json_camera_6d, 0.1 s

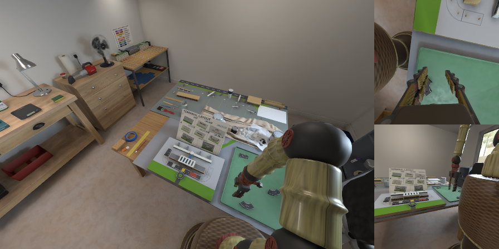R 320 429 866, -1 68 74, 21 -72 66, 50. Base. Camera 1048, 0 -68 -73
{"arm": {"position": [0.320, 0.429, 0.866], "rotation": [-0.978, -0.162, 0.129, 0.207, -0.719, 0.663], "gripper": 0.050}, "base": [0.000, 0.000, 0.000]}

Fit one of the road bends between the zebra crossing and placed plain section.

{"arm": {"position": [0.365, 0.452, 0.846], "rotation": [-0.999, -0.035, 0.026, 0.044, -0.731, 0.681], "gripper": 0.051}, "base": [0.000, 0.000, 0.000]}
